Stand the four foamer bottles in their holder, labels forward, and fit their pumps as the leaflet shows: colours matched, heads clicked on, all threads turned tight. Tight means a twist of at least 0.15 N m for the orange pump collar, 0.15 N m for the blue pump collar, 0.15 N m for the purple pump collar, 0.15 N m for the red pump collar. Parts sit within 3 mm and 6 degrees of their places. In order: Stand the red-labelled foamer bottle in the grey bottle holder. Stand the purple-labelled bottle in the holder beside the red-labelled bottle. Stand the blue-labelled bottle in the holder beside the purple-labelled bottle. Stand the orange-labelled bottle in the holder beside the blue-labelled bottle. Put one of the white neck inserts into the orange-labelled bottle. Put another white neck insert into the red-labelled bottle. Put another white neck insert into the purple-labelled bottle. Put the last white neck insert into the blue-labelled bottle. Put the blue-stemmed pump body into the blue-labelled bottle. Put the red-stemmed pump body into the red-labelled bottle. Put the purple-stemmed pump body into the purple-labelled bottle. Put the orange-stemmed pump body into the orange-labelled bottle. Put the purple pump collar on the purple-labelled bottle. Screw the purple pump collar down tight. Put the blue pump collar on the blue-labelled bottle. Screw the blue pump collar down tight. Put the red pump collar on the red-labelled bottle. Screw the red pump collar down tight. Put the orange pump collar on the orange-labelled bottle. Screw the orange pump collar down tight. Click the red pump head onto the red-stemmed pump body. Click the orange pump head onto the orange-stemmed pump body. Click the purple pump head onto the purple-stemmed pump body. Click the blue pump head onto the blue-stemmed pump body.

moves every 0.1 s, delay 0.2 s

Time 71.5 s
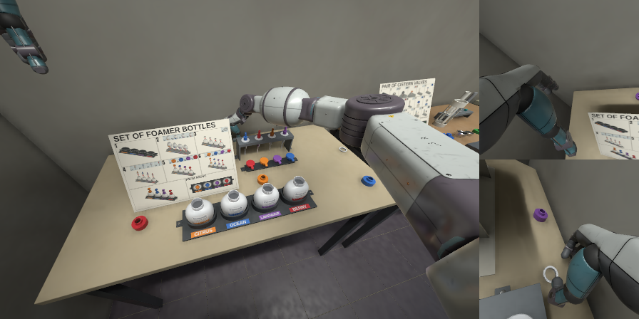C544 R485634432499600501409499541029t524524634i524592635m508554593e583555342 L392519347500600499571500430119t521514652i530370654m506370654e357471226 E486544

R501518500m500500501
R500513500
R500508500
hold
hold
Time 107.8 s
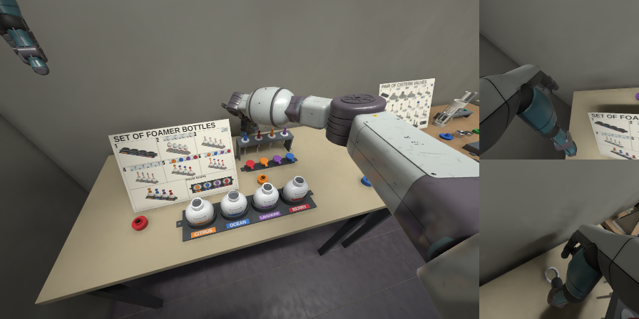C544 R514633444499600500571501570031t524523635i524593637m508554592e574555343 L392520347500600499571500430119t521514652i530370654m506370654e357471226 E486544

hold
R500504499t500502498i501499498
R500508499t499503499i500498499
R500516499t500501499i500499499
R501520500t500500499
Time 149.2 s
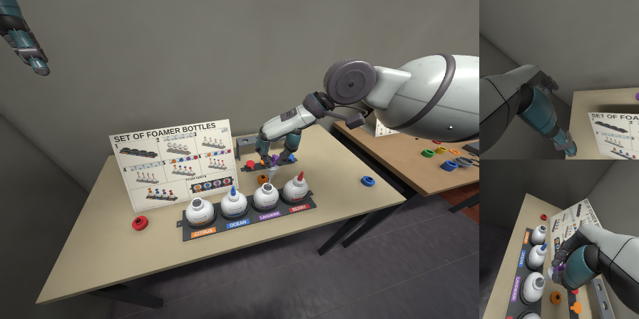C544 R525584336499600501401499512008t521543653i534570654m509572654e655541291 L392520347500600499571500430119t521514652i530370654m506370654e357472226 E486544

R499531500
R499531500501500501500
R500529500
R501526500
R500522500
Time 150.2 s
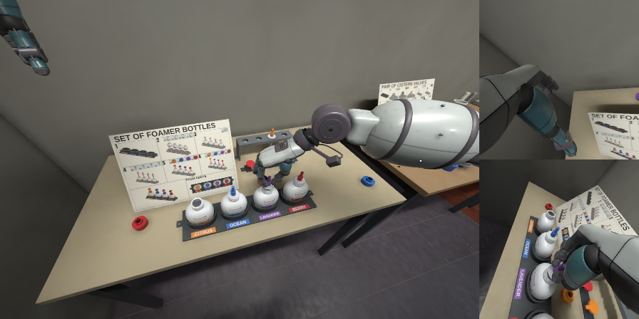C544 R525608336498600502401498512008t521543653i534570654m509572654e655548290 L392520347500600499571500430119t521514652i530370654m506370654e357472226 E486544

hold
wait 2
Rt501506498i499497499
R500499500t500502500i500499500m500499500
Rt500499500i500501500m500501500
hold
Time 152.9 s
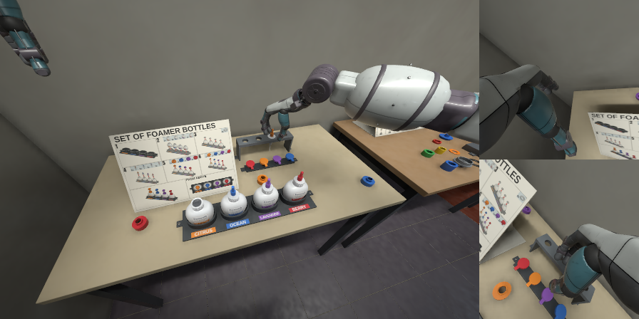C544 R536595393499600500442499581046t521525653i534591654m509591654e645545304 L392520347499600499571500430119t521514652i530370654m506370654e357472226 E486544

R508508542502518499500e481502518
R505512530502513499500e486502513
R504515516501507499500
R501512507
R501507502
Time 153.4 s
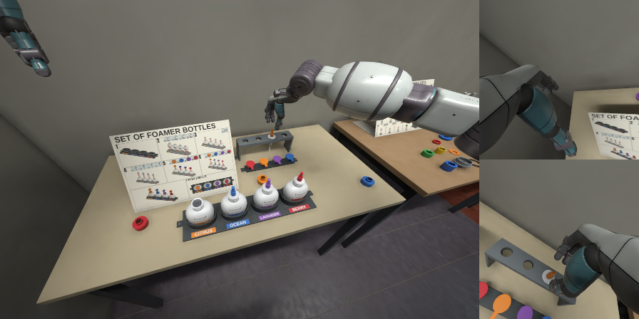C544 R540598416499600500472500596046t521525653i534591654m509591654e635546314 L392521347500600499571500430119t521514652i530370654m506370654e357472226 E486544

hold
hold
R500504499t500503500i500499500m500498500
R500509500t500507500i500496500m500495500
R500517500i500492500
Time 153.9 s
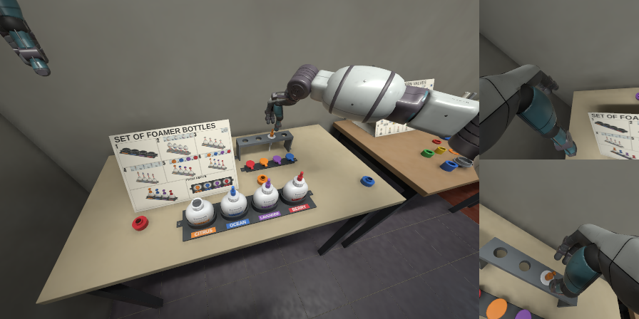C544 R540601418500600500474500597046t521525653i534591654m509591654e634547315 L392520347500600499571500430119t521514652i530370654m506370654e357472226 E486544

R500522500t500505500i500496500m500495500
R501523500t500504500i500496500m500495500
R500519500t500505500i500495500m500494500
R500513500t500508500i500491500m501492500
R500508500501501500500t500504500i500496500m501495500
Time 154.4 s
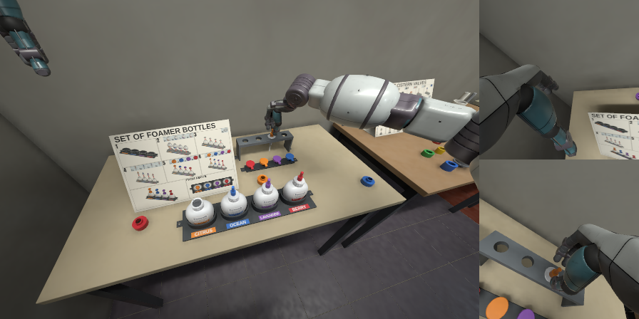C544 R541609418500600500474500597032t521532653i534585654m509585654e634550315 L392521347500600499571500430119t521514652i530370654m506370654e357472226 E486544

R500503500t500504500i500496500m500495500
R500502499500500500500t500501500i499500500m500499500
Rt501505499i499497500m500498499
Rt500502500i500498500m500497500
Rt500504500i500496500m500495500
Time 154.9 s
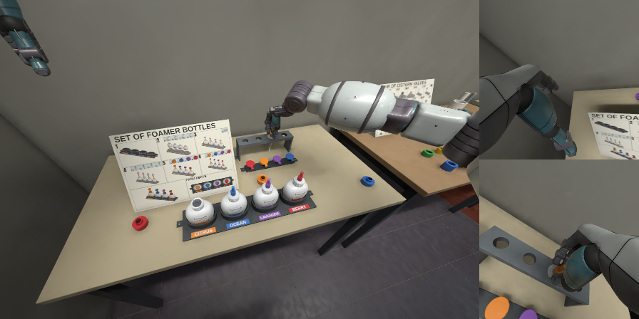C544 R541613418500600501475499597018t521539653i534577654m509577655e634552315 L392520347500600499571500430119t521514652i530370654m506370654e357472226 E486544

Rt500503500i501496500
Rt500502500i500496500m500495500
Rt500499500i500495500m500500499
Rt500502500i500499500m500499500
Rt500506498i500499499m500498499
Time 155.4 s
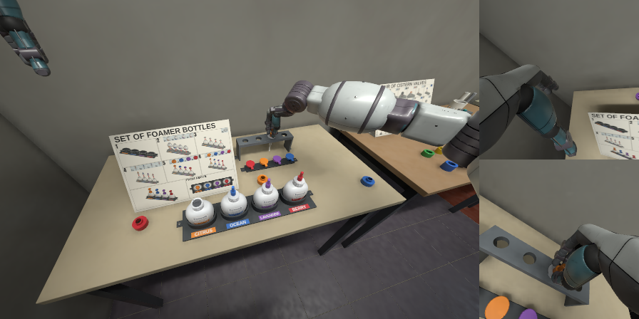C544 R541613418500600501475499597011t522542653i534573655m509573655e634552315 L392520347500600499571500430119t521514652i530370654m506370654e357472226 E486544

Rt501510497i499499499m499496499
Rt500508498
Ri499497499
hold
hold
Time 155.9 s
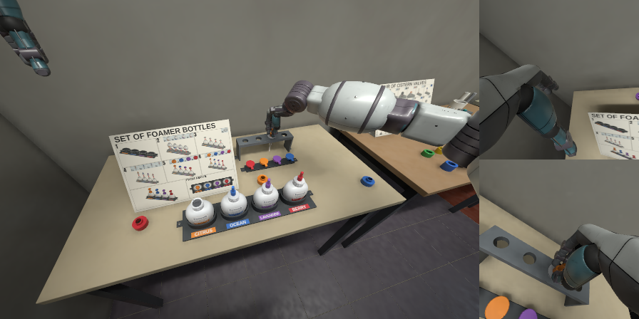C544 R541613418500600501475499597009t522543653i534572655m509572655e634552315 L392520347500600499571500430119t521514652i530370654m506370654e357472226 E486544

R500496500
R500489500e500493501
R500478501e500490501
R500469500e500489501
R500460500e501486500
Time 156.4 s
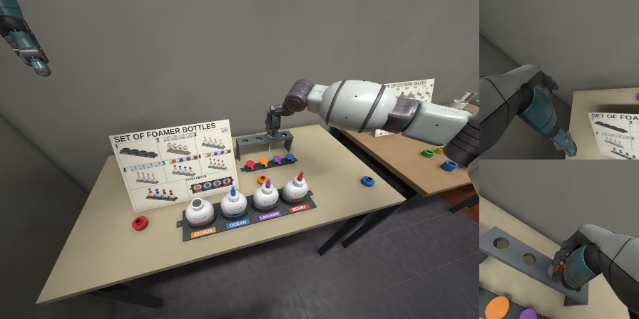C544 R541611418500600501475499597009t521543653i533572654m508572655e634551315 L392520347500600499571500430119t521514652i530370654m506370654e357472226 E486544

R500457499e500484501
R499455498
R497459494
R493468485500499500500
R488477474500498500500
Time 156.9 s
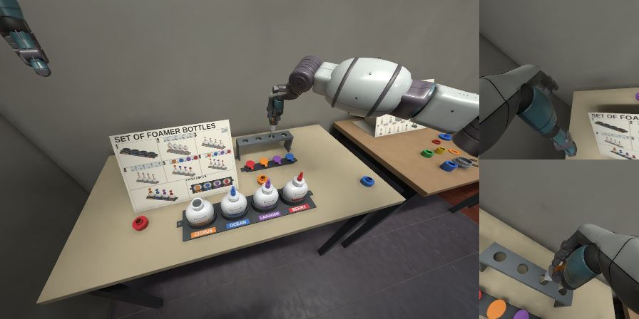C544 R540592417500600501475499597009t521543653i533572654m508572655e634544315 L392521347500600499571500430119t521514652i530370654m506370654e357472226 E486544

R483488462500497500500
R479494454500496500500e509495492
R477500450499496500500t500507498i499496499e506496494
R477500449499496500500t500508498m500496498e506496494
R476500448499496500500t500509498i499495499m500495498
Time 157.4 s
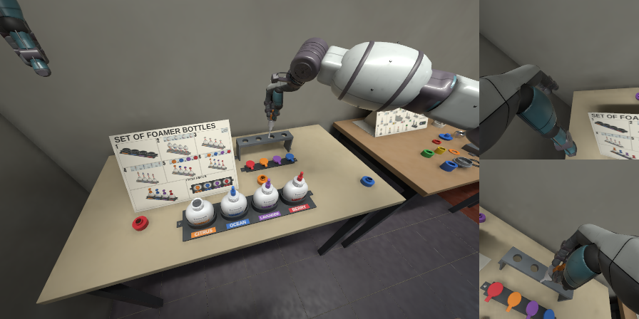C544 R534582403499600502471498596009t521543653i533572654m508572655e637541312 L392521347500600499571500430119t521514652i530370654m506370654e357472226 E486544

R476501448499496500500
R476500448499496500500
R476500449499496500500
R474500450499496500500e494498506
R471500453499496500500e488495511
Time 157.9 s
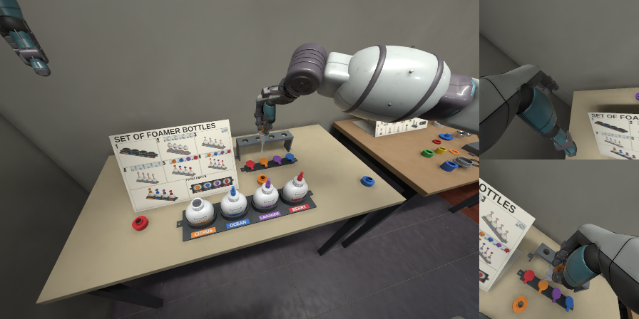C544 R522582377500600502465498594008t521543653i533572655m509572655e639540310 L392521347500600499571500430119t521514652i530370654m506370654e357472226 E486544

R465499457499496500500e481496518
R461497460499496500500e472497524
R457497462499496500500e466496528
R456497464499496500500e462494529
R455497465499496500500e456493530
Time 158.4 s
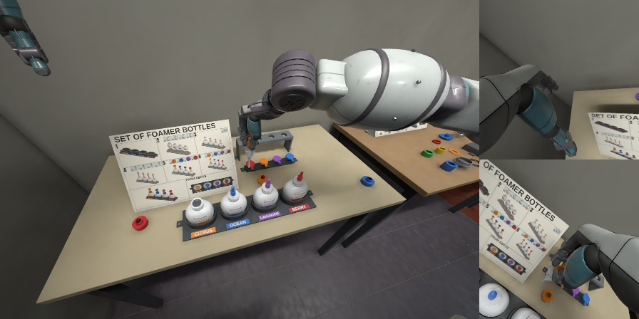C544 R506581353500600502458498591008t521543653i533572655m509572655e632539317 L392520347499600499571500430119t521514652i530370654m506370654e357472226 E486544

R455497465499496500500
R455496465499496500500
R456496465500496500500e448494527
R457498466500496500500e446492524
R460500468500496500500e448494520
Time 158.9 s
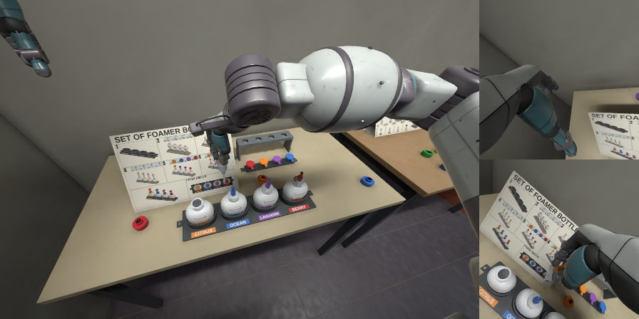C544 R483580335500600501453499588008t521543653i533572655m509572655e610537332 L392521347499600499571500430119t521514652i530370654m506370654e357472226 E486544

R467504474e456498515
R477508481500498500500
R487510489
R495508496t500508497i500496498m500496498
R499506499t500506498i500497499m500497499
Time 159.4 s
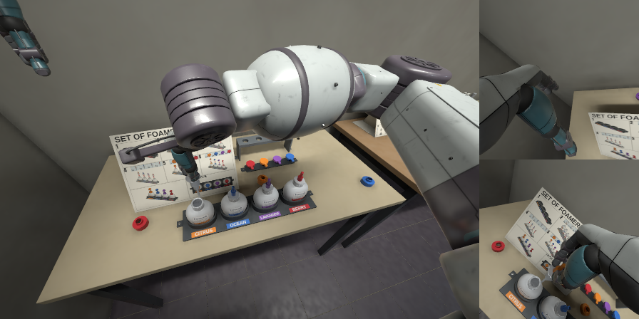C544 R466581321500600501448499585008t521543653i533572655m509572655e587535341 L392521347500600499571500430119t521514652i530370654m506370654e357472226 E486544

hold
hold
hold
R500504500
R500510501
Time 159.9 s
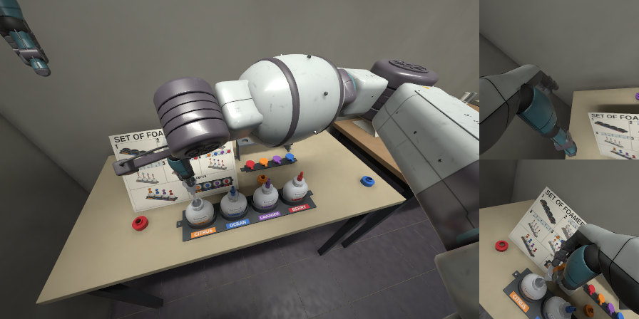C544 R464583320500600501447499585008t521543653i534572655m509572655e584536342 L392521347500600499571500430119t521514652i530370654m506370654e357472226 E486544

R500520501499500500500
R500527501
R500532501e503519500
R500531501e502517499
R500529500e502517499
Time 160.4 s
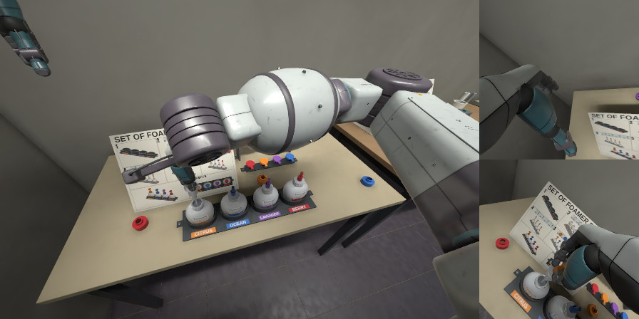C544 R464590320500600500447500585008t521543653i534572655m509572655e585541342 L392521347500600499571500430119t521514652i530370654m506370654e357472226 E486544

R500526500500500501500e502517498
R500523499e502515499
R500519500
R500516500
R500514500
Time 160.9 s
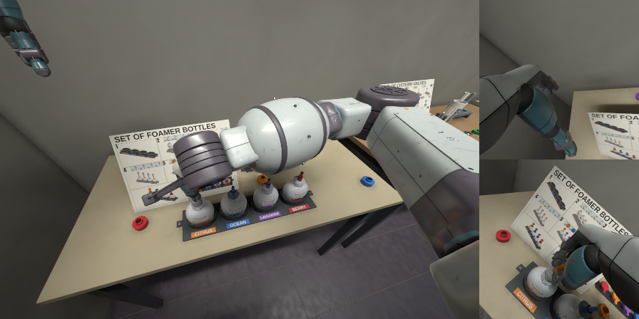C544 R464604320500600500448500585008t521543653i534572655m509572655e585550341 L392520347500600499571500430119t521514652i530370654m506370654e357472226 E486544

R500511500
R500507500
hold
R500501500
hold
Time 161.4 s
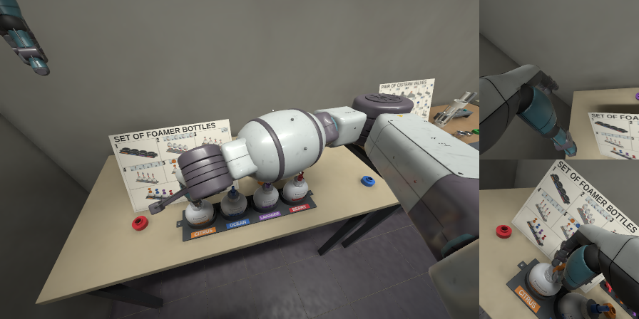C544 R464610320499600500447500585008t521543653i534572655m509572655e586554341 L392520347500600499571500430119t521514652i530370654m506370654e357472226 E486544

hold
R500500500t501505499m500497499
Rt500502500i500499500m500499500
Rt500499500i500501500m500501500
R500500500
Rt500499500i500501500m500501500
R500499500t500499500i500501500m500501500
R500495500t500497500i500504500m500504500
R500489500t500493500i500508500m500508500
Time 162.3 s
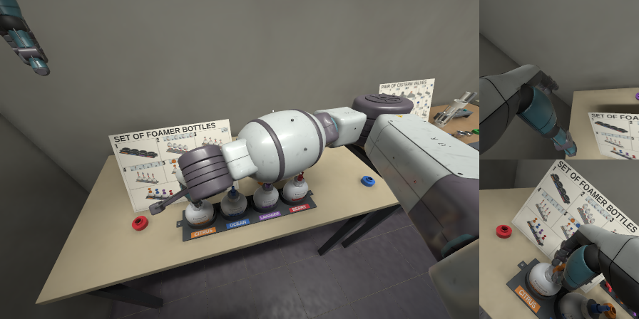C544 R464610320499600500447500585011t521542653i534573655m509573655e586554341 L392520347500600499571500430119t521514652i530370654m506370654e357472226 E486544

R500479501t500493500i500509500m500509500e500485501
R500470504500498499500i500506500m500506500e502477501
R500462512500496500500e509472499
R501460520500494500500
R501458531500491500500
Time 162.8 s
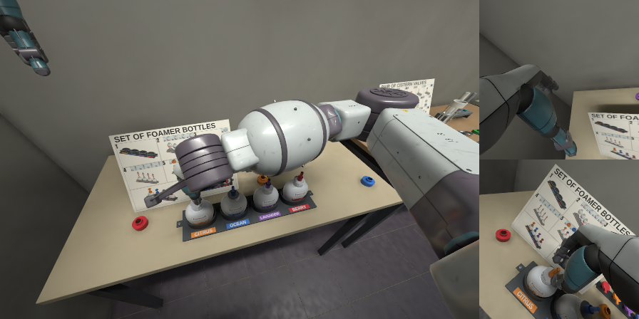C544 R464603321499600500447500585028t521534654i534582655m509582655e586549341 L392520347500600499571500430119t521514652i530370654m506370654e357472226 E486544

R501459539500488500500
R501461543499486500500
R502461545500486500500e520482492
R502460545500486501500e515484493
R501461545500486501500e510487495
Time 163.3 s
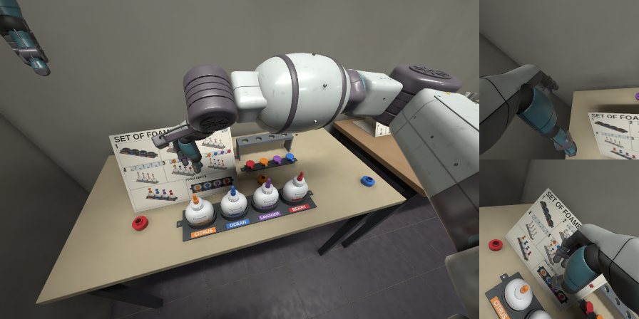C544 R464582336500600500433500574029t521534654i534582655m509583655e595538339 L392520347500600499571500430119t521514652i530370654m506370654e357472226 E486544

R501462544500486501500e505489497
R501462544501487500500
R501465540501488500500
R500469535500489501500
R501478525500492501500
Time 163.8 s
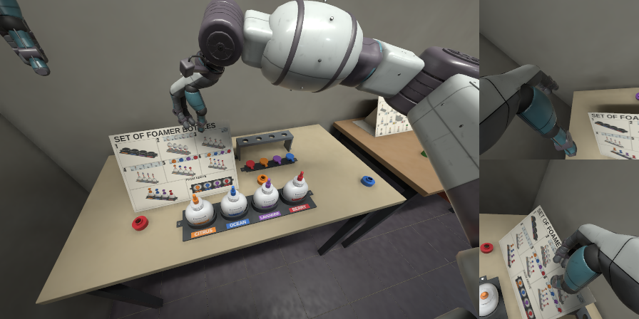C544 R465562359500600500417500555029t521534654i534582655m509583655e600530337 L392520347500600499571500430119t521514652i530370654m506370654e357472226 E486544

R501487515500496500500
R500494506
hold
R500500500501500500500
hold
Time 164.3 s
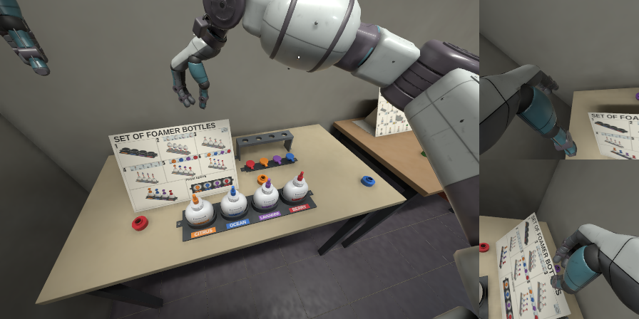C544 R465552370499600500411499545029t521534654i534582655m509583655e597528337 L392520347500600499571500430119t521514652i530370654m506370654e357472226 E486544

hold
hold
hold
B502496503
B505491509
B509484516
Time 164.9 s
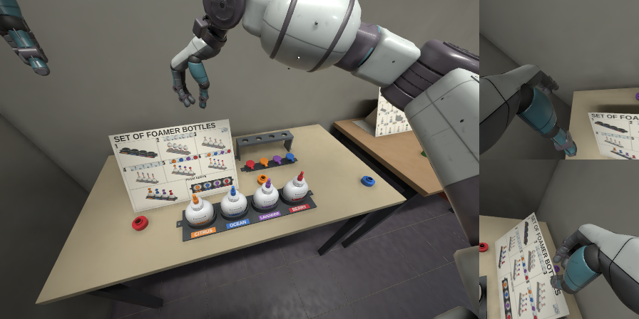C544 R465552370499600501411499545029t521534654i534582655m509583655e597528337 L392520347500600499571500430119t521514652i530370654m506370654e357472226 E486544

B512478521
B516472526
B518468530
B520465533
B521463534
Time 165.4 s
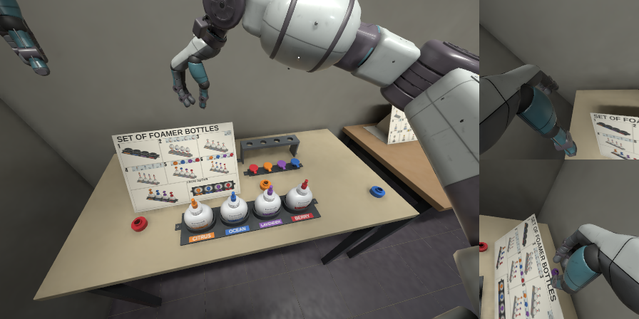C544 R465552370499600501411499545029t521534654i534582655m509583655e597529335 L392520347500600500571500430119t521514652i530370654m506370654e356472227 E486544

B521463535
B520465534
B519468531
B517472527
B514476522
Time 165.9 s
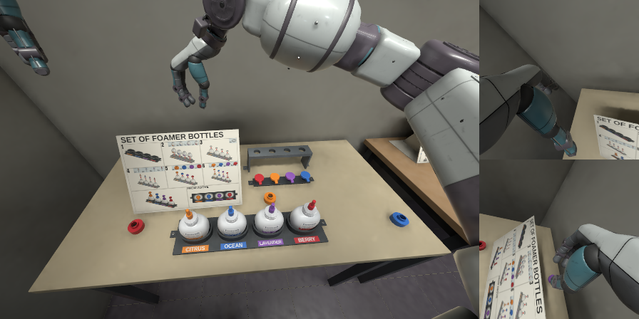C544 R465552370499600501411499545029t521534654i534582655m509583655e597528335 L392520347500600499571500430119t521514652i530370654m506370654e355472226 E486544

B510482517
B506489511
hold
R498499498
hold
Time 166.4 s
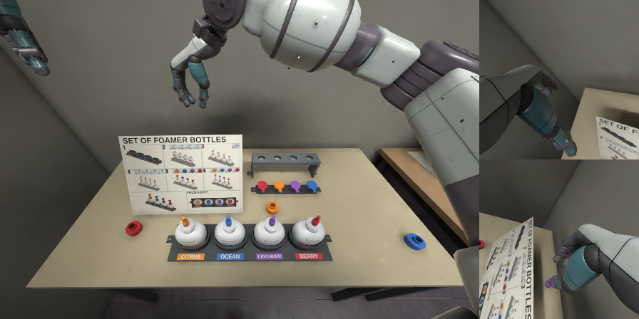C544 R465552370499600501411499545029t521534654i534582655m509583655e597528336 L392520347499600499571500430119t521514652i530370654m506370654e356472226 E486544

hold
hold
hold
hold
hold
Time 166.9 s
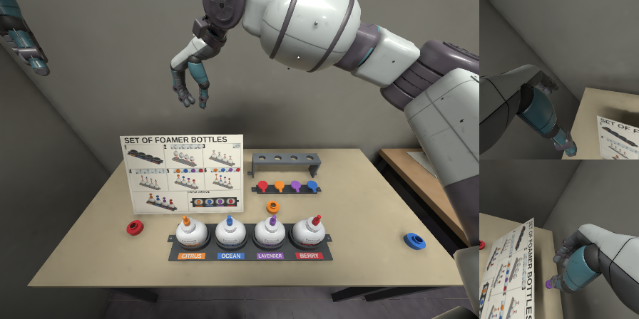C544 R465552370499600501411499545029t521534654i534582655m509583655e597528337 L392520347500600499571500430119t521514652i530370654m506370654e357472226 E486544

hold
R499504504t500499500i500501500
R498511509500499500500t500495500i500504500m500504500
R496521518500497500500t500492500i500508500m500508500
R494530526500495500500t501490500i500510500m500510500
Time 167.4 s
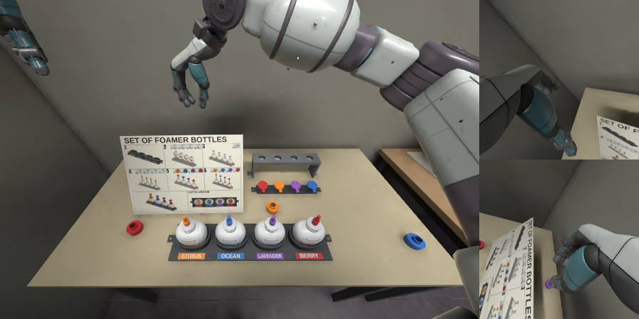C544 R465553371499600501411499545029t521533653i534583655m509583655e597529338 L392520347500600499571500430119t521514652i530370654m506370654e357472226 E486544

R492538534500495500500t501489500i500511500m500511500
R490543537500495500500t500489500i500511500m500511500e485522506
R490545539500494500500t500490500i500509500m500509500e483522506
R491545539500494500500e480524506
R491546537500494501500e480525505
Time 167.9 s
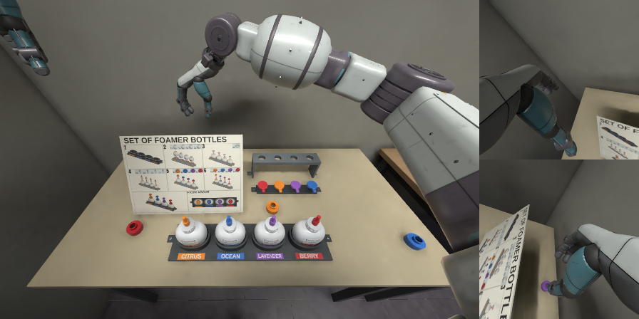C544 R461570386499600500407499538060t521518654i534598655m509598655e592538340 L392520347499600499571500430119t521514652i530370654m506370654e357472226 E486544

R492547533501495501500e481524504
R493551527e485526502
R495554521501498500500e487527501
R496556514e490527499
R498557510e493527498
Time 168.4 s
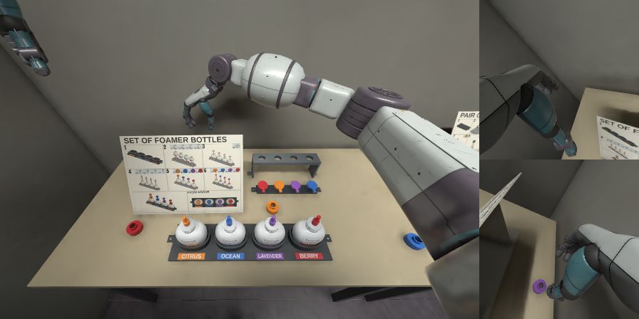C544 R457594403499600500405499530068t521514654i534602655m509602655e582550342 L392520347499600499571500430119t521514652i530370654m506370654e357472226 E486544

R498555506e495526497
R499550505e495524497
R499539503e496519497
R500531502e498515497
R500521500
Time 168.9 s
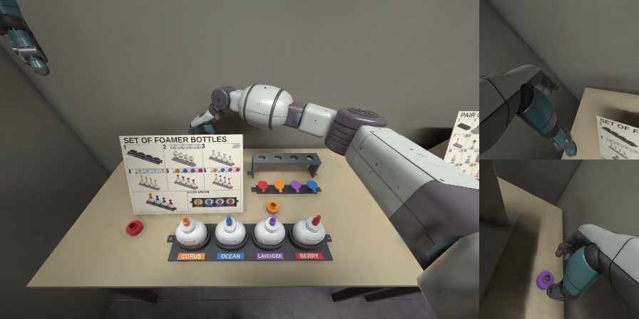C544 R456621407499600500404499529068t521514654i534602655m509602655e577563341 L392520347500600499571500430119t521514652i530370654m506370654e357472226 E486544

R500513500
hold
R500501500
hold
hold
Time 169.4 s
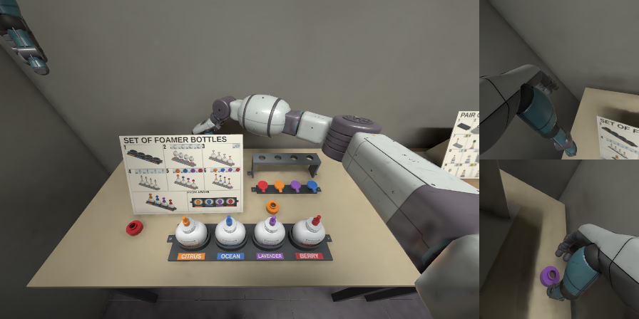C544 R456629408499600501404499529068t521514654i534602655m509602655e576568341 L392520347500600499571500430119t521514652i530370654m506370654e357472226 E486544

R500504500t500505500i500496500m500496500
R500508500t500504500i499499500m500498500
R500515499t500509499i499496500m500496499
R500519500t500502500i500498500
R501520500t500503499i500497499m500497499
R500516500t500508499i500495499m500494499
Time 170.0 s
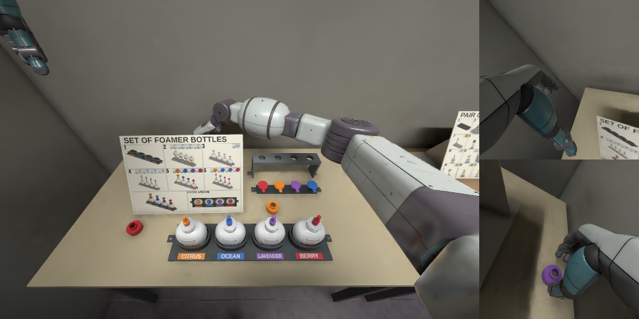C544 R456633408499600501404499529059t522520653i533599655m509599654e576570340 L392520347500600499571500430119t521514652i530370654m506370654e357472226 E486544

R500512500t500502500i500497500m500498500
R500508500t500502501i500496501m500496501
Rt500501500i500499500m500499500
Rt501509499i500496499m500496499
R500500500t500501500i500497500m500498500
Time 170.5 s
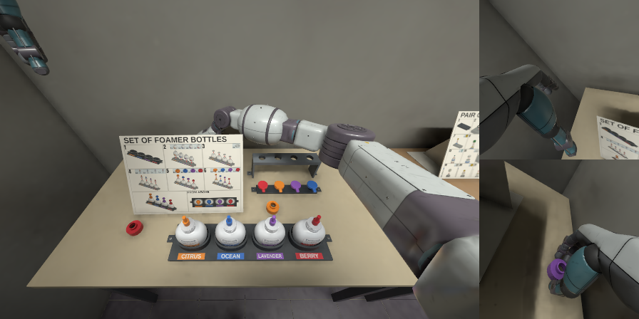C544 R456639408499600501404499529050t521524653i533594655m509594654e575574339 L392520347500600499571500430119t521514652i530370654m506370654e357471226 E486544

Rt500502501i500496501m500496501
Rt500501500i500500501m500500501
Rt500510498i500498499m500498499
Rt501516496i499495498m500495498
Rt501515497i499493499m500493498
